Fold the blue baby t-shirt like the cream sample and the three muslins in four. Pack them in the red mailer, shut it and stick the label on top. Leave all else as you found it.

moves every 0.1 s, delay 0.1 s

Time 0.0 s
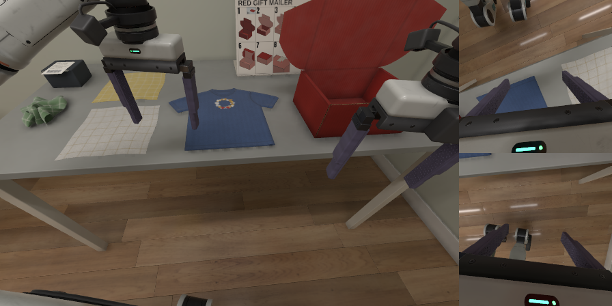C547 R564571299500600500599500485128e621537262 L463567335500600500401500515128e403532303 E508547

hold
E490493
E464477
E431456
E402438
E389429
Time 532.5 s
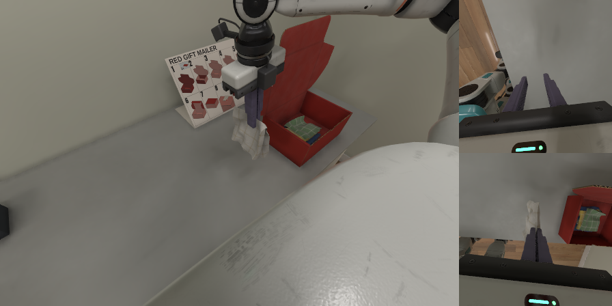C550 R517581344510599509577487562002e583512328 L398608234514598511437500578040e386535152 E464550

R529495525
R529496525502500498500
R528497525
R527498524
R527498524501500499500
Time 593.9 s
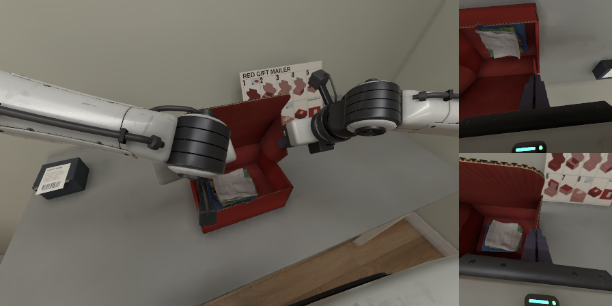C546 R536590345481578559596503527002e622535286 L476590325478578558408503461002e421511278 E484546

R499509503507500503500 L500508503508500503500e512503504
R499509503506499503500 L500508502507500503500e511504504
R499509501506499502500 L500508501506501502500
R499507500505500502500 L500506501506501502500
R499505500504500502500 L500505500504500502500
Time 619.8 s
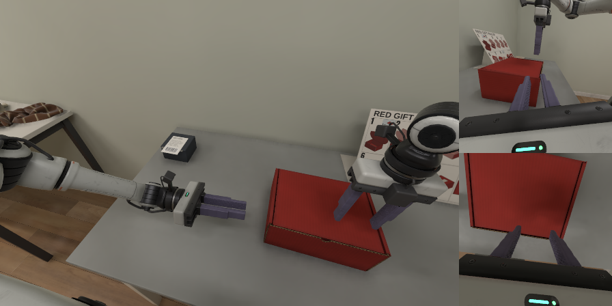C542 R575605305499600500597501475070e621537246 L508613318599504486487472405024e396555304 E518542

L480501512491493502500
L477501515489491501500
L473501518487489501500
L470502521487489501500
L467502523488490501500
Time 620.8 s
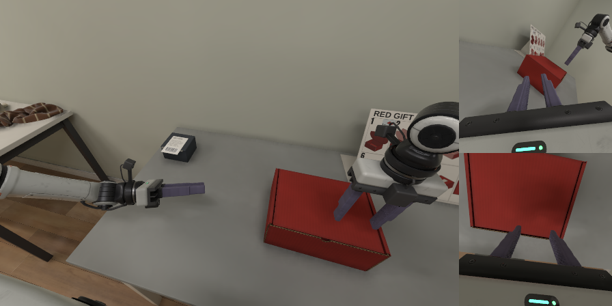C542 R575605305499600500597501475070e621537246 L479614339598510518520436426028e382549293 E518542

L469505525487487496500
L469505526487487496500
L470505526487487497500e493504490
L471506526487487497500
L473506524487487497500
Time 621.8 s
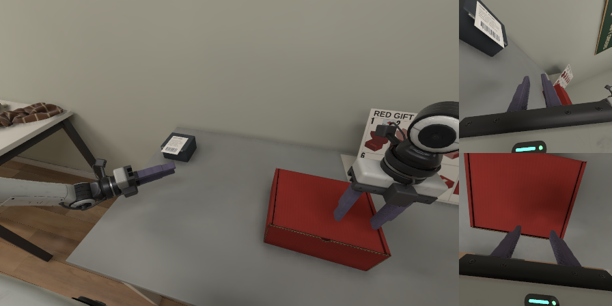C542 R575605305499600500597501475070e621537246 L449620365583513555531408474028e377550287 E518542

L481506520493491494500
L481506520493491495505
L482506519494491495500
L483506518494491494500
L483506518494491494500
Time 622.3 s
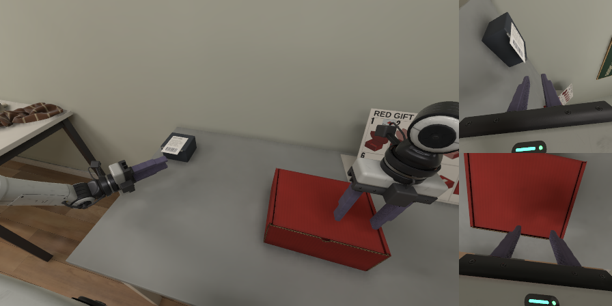C542 R575605305499600500597501475070e621537245 L438623375574511566523403490028e380553289 E518542

L484506518493491495500
L486506518493491495500
L487506517493491494500
L488507516493491494500
L490507514494492495500
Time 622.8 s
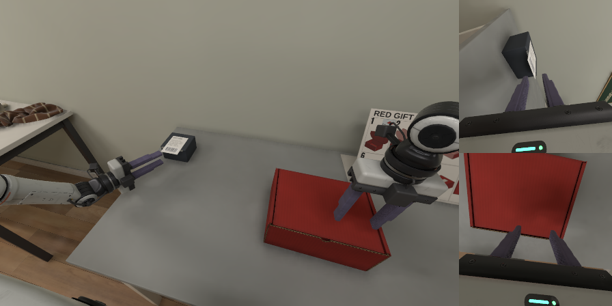C542 R575605305499600500597501475070e621537245 L431627385564513576512401506033e382556291 E518542

L494504508497495497503
hold
hold
L500500500
L500500500500500500495
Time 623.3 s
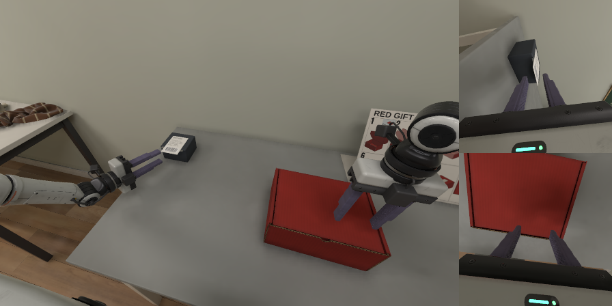C542 R575605305499600500597501475070e621537245 L428628388560513579508401511036e383558292 E518542

hold
hold
L506502508
L512503515
L514503517
L512502515
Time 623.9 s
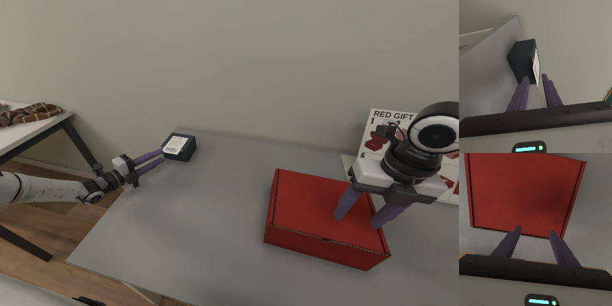C542 R575605305499600500597501475070e621537246 L431629391560513579508401511031e386559294 E518542

L510502512
L508502510
L506502508
L504501505
L502501502
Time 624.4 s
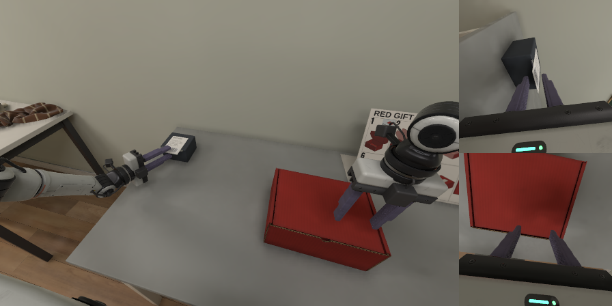C542 R575605305499600500597501475070e621537245 L436630398560513579508401511031e391562298 E518542

hold
hold
L499500500500499500490
hold
hold
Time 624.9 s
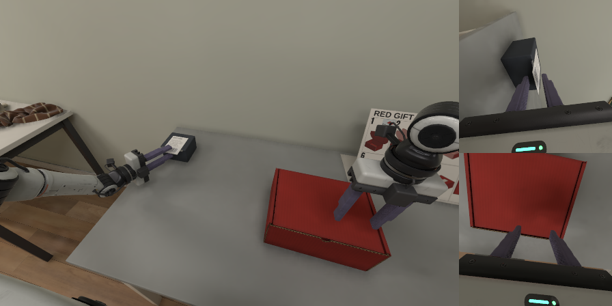C542 R575605305499600500597501475070e621537246 L437630398559513579508401511031e391562298 E518542

hold
L500500500500500500489
hold
L500500500500500500489
hold
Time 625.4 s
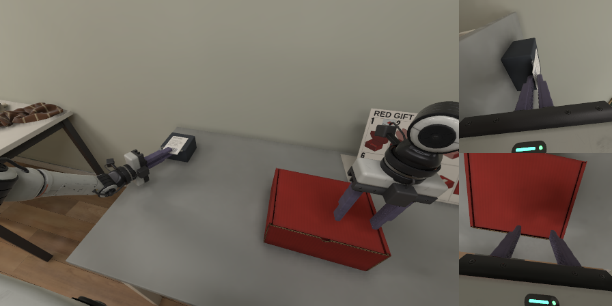C542 R575605305499600500597501475070e621537246 L437630398559513579508401510003e391562298 E518542

hold
hold
L500505499499501503500
hold
hold
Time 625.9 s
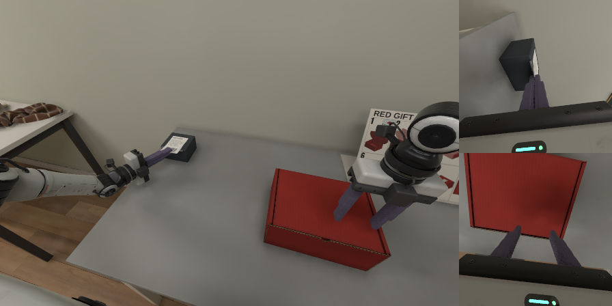C542 R575605305499600500597501475070e621537246 L436629398560512580506401510000e391563298 E518542

L500502499
L500500499
L500497499e497491501
Re499496501 L500494499
L500491500
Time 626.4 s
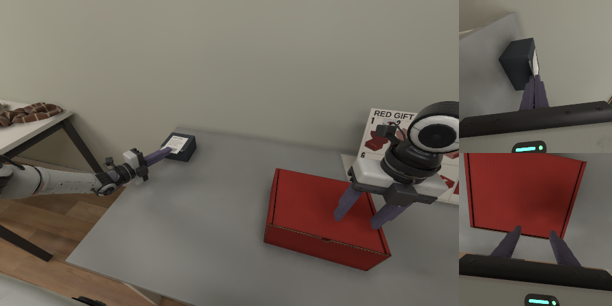C542 R575605305499600500597501475070e621537245 L436628398560514579508401511000e390560298 E518542

L500491500
L500490499
L500490499
L500490498
L499489497
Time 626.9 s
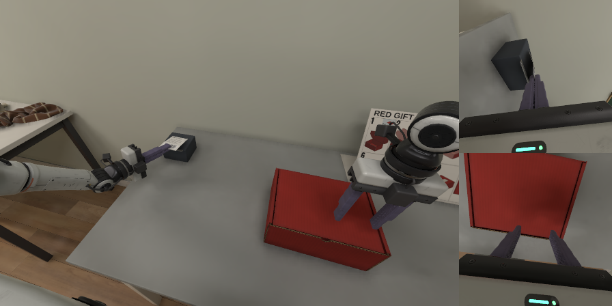C542 R575605305499600500597501475070e621536245 L436622397560514579509401511000e387556296 E518542

L500488497
L499489497
L500493498
hold
hold
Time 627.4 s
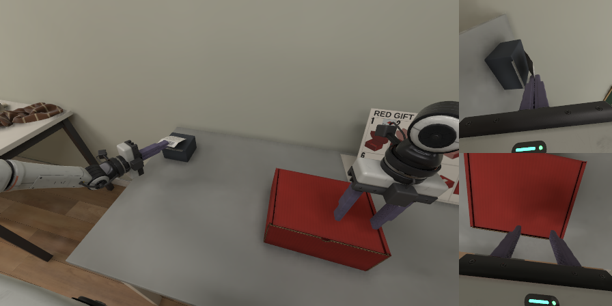C542 R575605305499600500597501475070e621536246 L436618396560514579508401511000e384553294 E518542

L500500500
R500500501500500500496 L501499499
R499497509 L503495497
R497494517500500500492 L505491494
R496492520 L507489492
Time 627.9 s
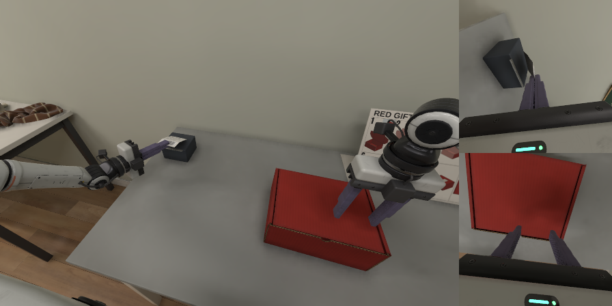C542 R574604309499600500597501475062e619535248 L437616395560514579508401511000e382552293 E518542

R497493520500500499496 L511489490
R497493520 L513489489
R497493519500500500496 L514490488
R497493518 L515491488
R497494518501500500496 L517491487
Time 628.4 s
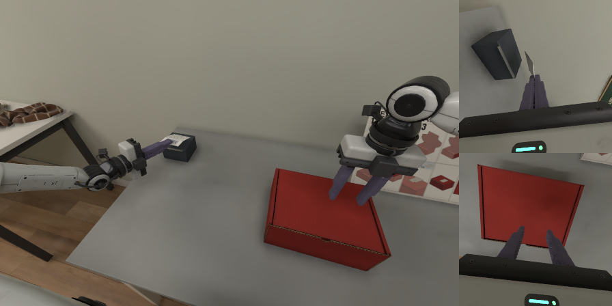C542 R572600319500600499597500475054e613534256 L444610389560514579508401511000e378549288 E518542

R497494517 L520492486
R498494516501500500496 L522493484499500499500
R498495515 L526493482
R498495515500500500496 L530492480499501500500
R498495513 L534492479499501500500
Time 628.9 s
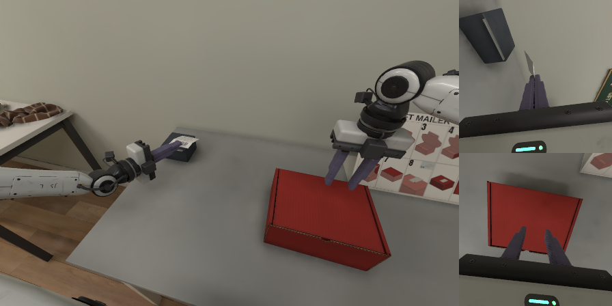C542 R571597327499600500597501475042e609533261 L456607381559514579508401512000e376548286 E518542

R498496512500499500496 L536492478e504499506
R498496510 L539492476499500499500e507500510
R498497509501500499496 L541492476
R499498508 L542494475
R499498506500500500496 L543494475499501500500
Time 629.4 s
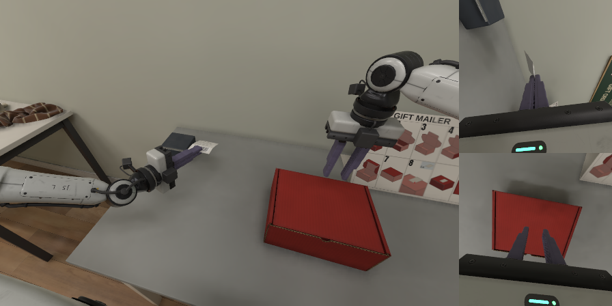C542 R570595333500600500597500475034e604532265 L476602368560515579507401514000e379549289 E518542

R500498504 L544495475e521506522
R500499503 L543495475499500500500
L542495475
L541497476499500500500
L539497478499500499500e533512522
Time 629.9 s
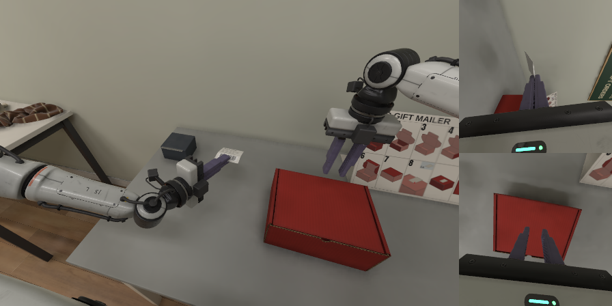C542 R570595335500600500597500475030e602532267 L500600354560517578507402516000e391553301 E518542

R500500500 L537499479
L536500479499500500500
L536500479
L536499479e540513513
L536500479e542513511
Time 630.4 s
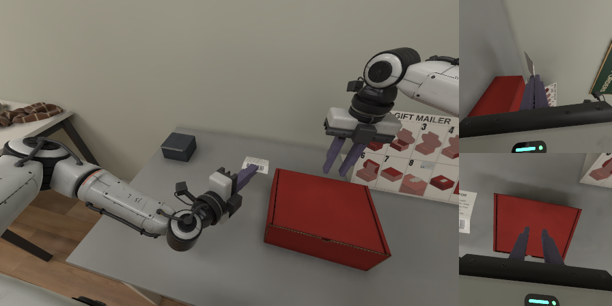C542 R570594335500600500597500475030e602532267 L520599343560518578507402517000e410561310 E518542

L537500480499500500500e543515507
L537501480e542516503
L536501480e542514501
L535501479e541513498
L533501481499500499500e538511496
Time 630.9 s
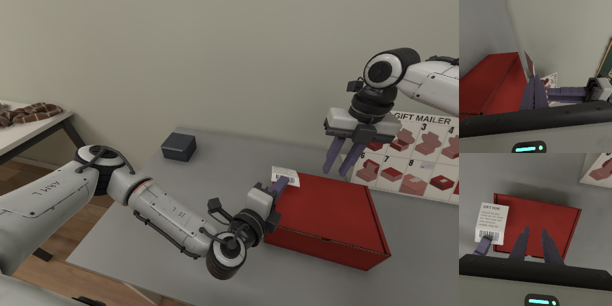C542 R570594335500600500597500475030e602532267 L540600331560519578507402518000e433569314 E518542

L531501483
L528501485
L525501486
L521501488
L518501491499501500500
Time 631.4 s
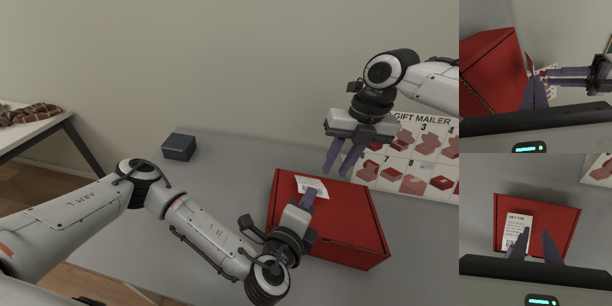C542 R570595335500600500597500475030e602532267 L555600323560519578506402519000e451575310 E518542

R500501500 L515502494e515500497
R500502500 L512503494
R500504500 L511503495
R500505500 L510504496
R500506500 L509505496
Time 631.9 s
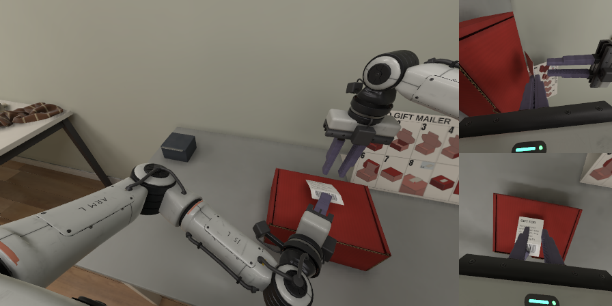C542 R570596335500600500597500475030e602532267 L563601319560519578506402520000e459576308 E518542

R500507500 L507506496
R500508500e500500500 L505506497
R500508500 L503506499
hold
hold
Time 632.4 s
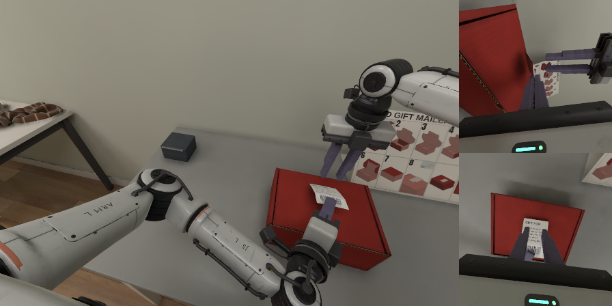C542 R570599335500600500597500475030e602533267 L565604318560519578506402520000e462578305 E518542

hold
R500504500 L500503501
R500509500 L500505502500501500500
R500511499 L499506501
R500510499 L499506501500501501500
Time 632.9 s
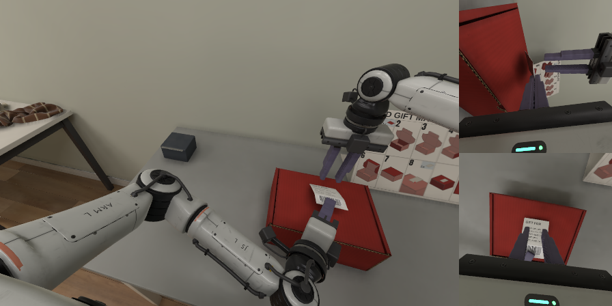C542 R570602335500600500597500475030e602535267 L565606318561519577506402520000e462579305 E518542

R500510500 L499507499
R500510500 L499508498
R500510500 L499508497
R500510500 L499507496
R500510500 L499507496
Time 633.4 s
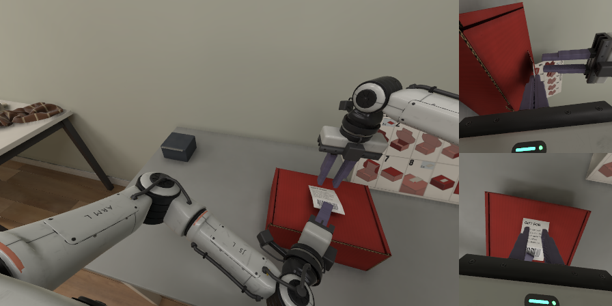C542 R570608335500600500597500475030e602538267 L565610317561520577507402520000e461580304 E518542

R500510500 L499508497e501501498
R500510500 L500507498e501500498
R500510500 L500505498e501501498
R500511500 L500504498
R500511500 L500503499
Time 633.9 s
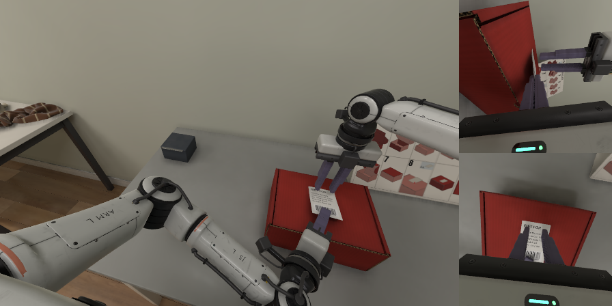C542 R570614335500600500597500475030e602541267 L565614316561520577507402520000e462582303 E518542

R500510500
R500509500
R500506500 L500500500
R500504500
R500503500
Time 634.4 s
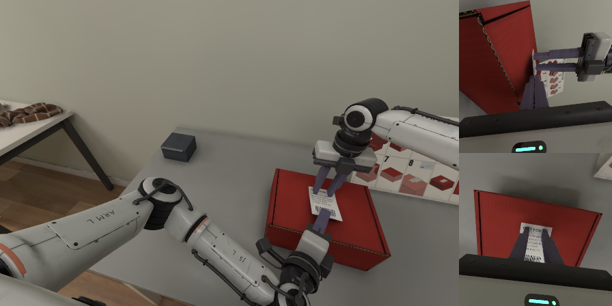C542 R570618335500600500597500475030e602543267 L565614316561520577507402520000e462582303 E518542

hold
R500501500
hold
hold
R500502500 L500500500500500500514
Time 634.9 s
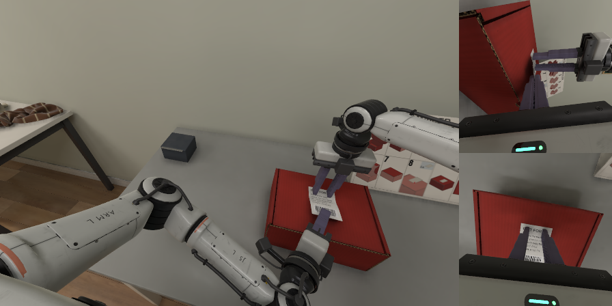C542 R570618335500600500597500475030e602543267 L565614316561520577507402520000e462582303 E518542

L500500500500500500509
R500503500
hold
R500503500
hold
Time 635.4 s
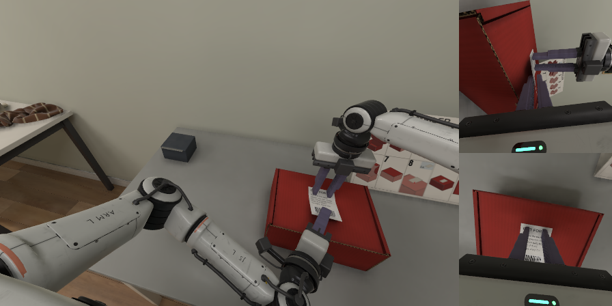C542 R570618335500600500597500475030e602543267 L565614316561520577507402520008e462582303 E518542

L498500497
L496499495
L494499493
L493498491
L492498490
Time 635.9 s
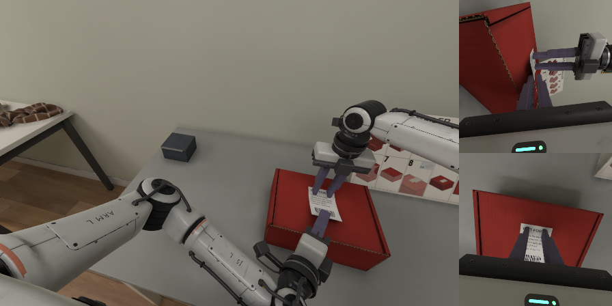C542 R570618335500600500597500475030e602543267 L563614314561520576507402520008e461583303 E518542

L491497491500500500503
L489495493
L487493495500500500506
L484491498e491495507
L482490501500500500504
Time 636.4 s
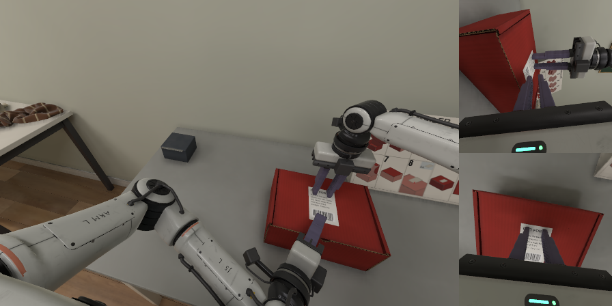C542 R570618335500600500597500475030e602543267 L556611309561520576507402520014e458583304 E518542

L481490505499500501500
L479491508498499503504
L477491511497499504500
L476491513497500505505e476484512
L474491515497500505500e474481512
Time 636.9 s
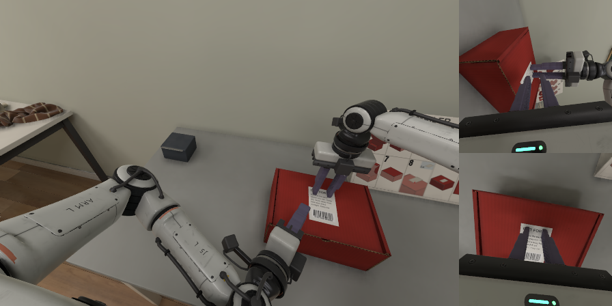C542 R570618335500600500597500475030e602543267 L545605313560526576512404524027e448579309 E518542

L472491516497499504504e471482510
L471492517497499504500e467482508
L471493517497500504504e465481506
L470494517497500504500e464479504
L469495517497499505505
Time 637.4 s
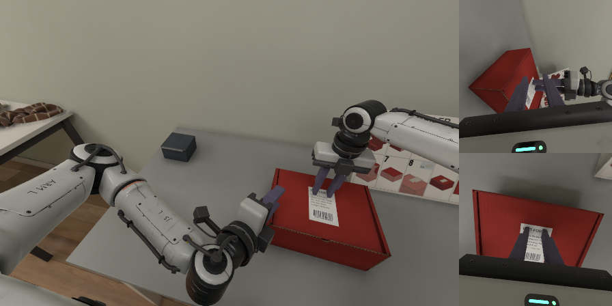C542 R570618335500600500597500475030e602543267 L529601321558535574520406529035e431568314 E518542

L470496516497499505500
L470497514496500504503
L470499513497500503500
L471500513498500502503
L471501512498500502500e463482486
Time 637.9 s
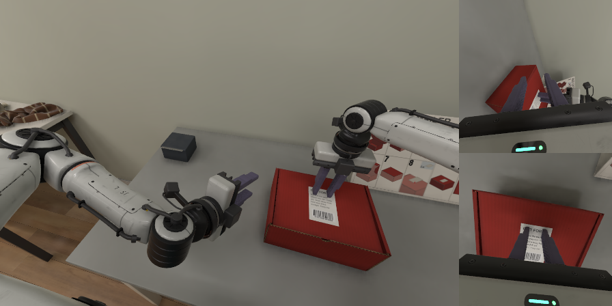C542 R570618335500600500597500475030e602543267 L513599329555543572526410534046e410558312 E518542

L470501512498500502504
L470501512498499501500
L470501512498499501503
L470501512497500502500
L470502512497500502503
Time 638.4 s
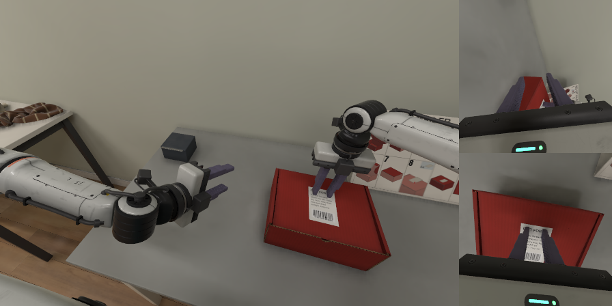C542 R570618335500600500597500475030e602543267 L496600336553547570528412538053e391550302 E518542

L469503511498500502500
L469504511498500502504
L469504511498500501500
L471504510498500501500
L481503506
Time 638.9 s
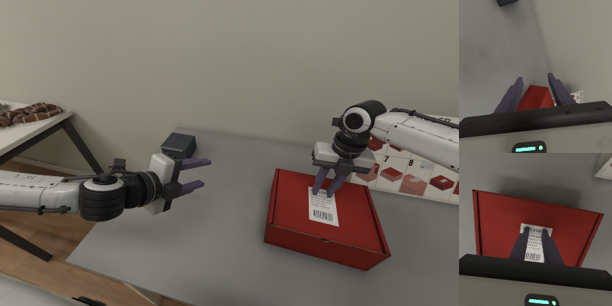C542 R570618335500600500597500475030e602543267 L479601342551552568531415542060e375544285 E518542

hold
hold
hold
hold
R500499500502502500500
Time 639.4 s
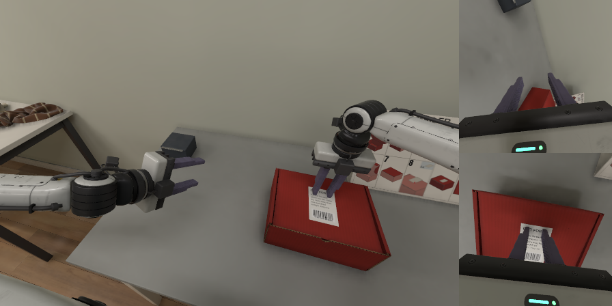C542 R570618335500600500597500475030e602543267 L476602342551553568532415542060e372542280 E518542

R500496499504503499500
R499495494
R497498489
R497502491501500500500
R499505496
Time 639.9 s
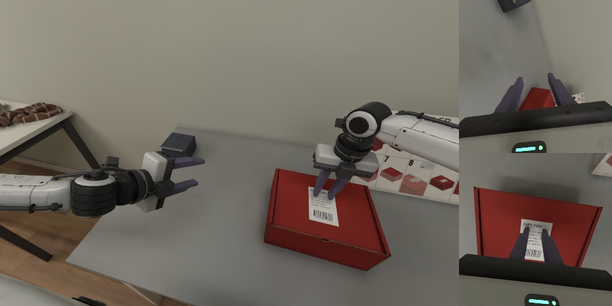C542 R569617332501600504596500473030e605542264 L476602342551553568532415542060e372542280 E518542

R500506499
R500505500
hold
hold
R500499500
R499496498e500494501
